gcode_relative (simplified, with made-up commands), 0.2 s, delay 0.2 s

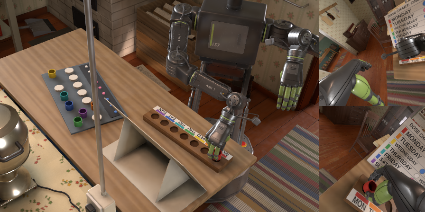R 581 60 59, 0 -1 -100, 92 -39 0, 29, tips 15 25 124, 24 68 125, 6 69 125, -11 43 56, -22 42 51. L 437 246 285, 0 0 -100, -100 0 0, 96, tips 15 12 123, 21 -106 124, 4 -106 125, -13 -107 122, -28 -104 102. Base. Camera 1689 77 1262, -72 -17 -67, -26 96 4

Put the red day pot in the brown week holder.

T1 G91 G1 X0.3 Y-0.1 Z-4.7 A0.0 B0.0 C0.0 S13.5
